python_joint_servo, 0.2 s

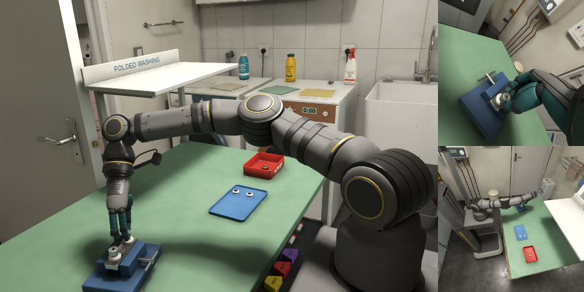R joints 27 74 69 56 -28 85 -97, 537 102 86, 1 0 -100, -46 89 -1, 18, tips 13 24 105, 20 55 105, 6 56 105. Torso joints 582. Base. Camera 35 534 512, 48 -80 -36, -87 -49 -6
arm.servo_j([0.473, 1.298, 1.208, 0.982, -0.497, 1.486, -1.697])
arm.gripper.move(0.018)
arm.move_thumb(0.013, 0.024, 0.105)
arm.move_index(0.020, 0.055, 0.105)
arm.move_middle(0.006, 0.056, 0.105)
torso.move(0.582)
base.move(0.000, 0.000, 0.000)

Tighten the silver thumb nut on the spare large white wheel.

arm.servo_j([0.409, 1.326, 1.201, 0.878, -0.509, 1.590, -1.781])
arm.gripper.move(0.010)
arm.move_thumb(0.013, 0.029, 0.105)
arm.move_index(0.020, 0.050, 0.105)
arm.move_middle(0.006, 0.052, 0.105)
base.move(0.000, 0.000, 0.001)
